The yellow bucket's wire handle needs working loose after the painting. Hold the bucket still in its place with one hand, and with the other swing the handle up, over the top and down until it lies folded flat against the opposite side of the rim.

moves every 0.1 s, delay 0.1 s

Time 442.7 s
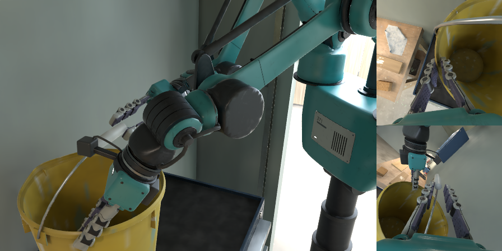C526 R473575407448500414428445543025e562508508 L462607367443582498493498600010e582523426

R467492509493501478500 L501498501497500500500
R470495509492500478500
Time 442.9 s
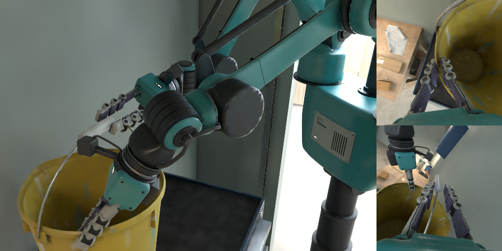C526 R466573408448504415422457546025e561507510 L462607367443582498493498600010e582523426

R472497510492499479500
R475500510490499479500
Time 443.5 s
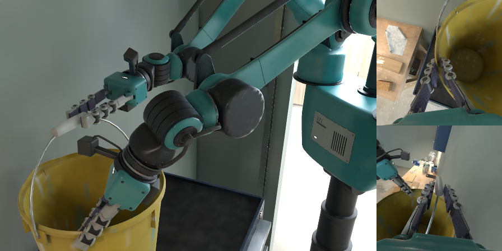C526 R452574412452509413412499548025e555511514 L462607367443582498493498600010e582523426

R482508512487500481500
R483509511487500481500
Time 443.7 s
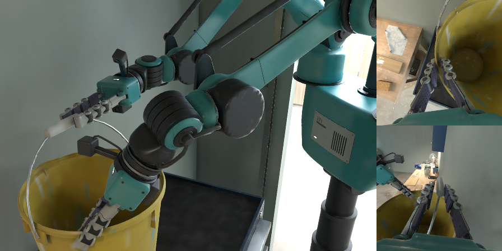C526 R448576414453507412413513548025e552514515 L462607367443582498493498600010e582523426

R483511511487500482500
R484512510486501482500
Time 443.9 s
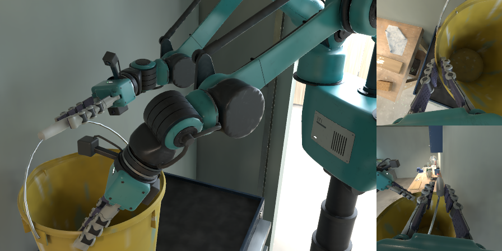C526 R445578416454506411415527546025e550517515 L462607367443582498493498600010e583523426

R485512509486501482500
R486513509487501481500
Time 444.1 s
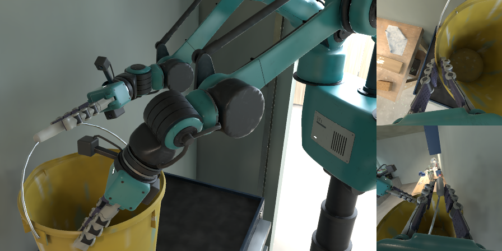C526 R442581417454503411419540543025e547521515 L462607367443582498493498600010e583523426

R487514509487501481500
R488515508487502481500
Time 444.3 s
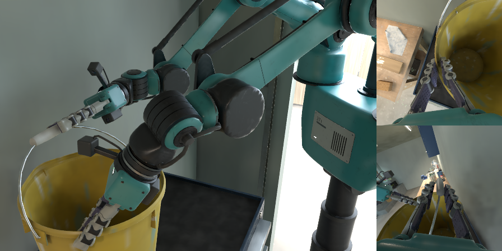C526 R439583418454502411425553540025e545524515 L462607367443582498493498600010e583523426

R489516508487502482500
R489517508487503482500
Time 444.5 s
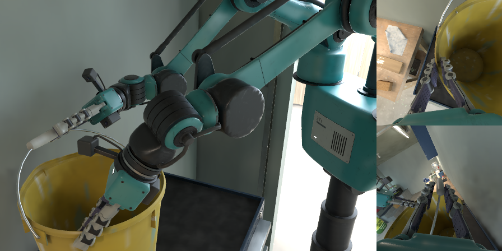C526 R437586420453500412433565536025e543528516 L462607367443582498493498600010e583523426

R489518508487503481500
R488517509487503481500
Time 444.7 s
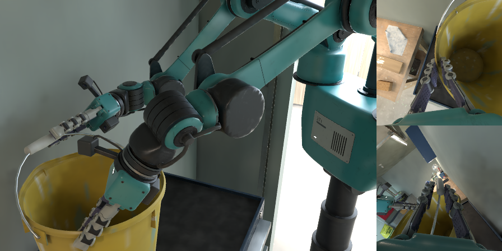C526 R435590421451498413441574531025e542532515 L462607367443582498493498600010e583523426

R487516510487504481500
R488518510488504481500
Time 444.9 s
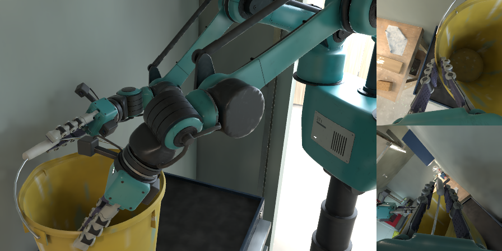C526 R432593422450497414451583526025e540536515 L462607367443582498493498600010e583523426

R490521508488505481500
R494524506489505482500
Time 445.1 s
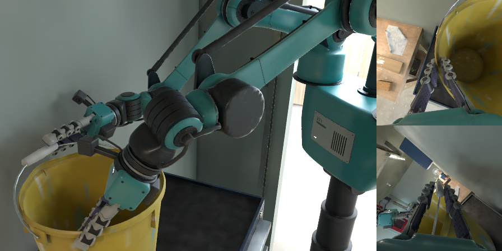C526 R430597424447497415462590520025e539539515 L462607367443582498493498600010e583522426

R496525504489505482500
R499523503491505484500
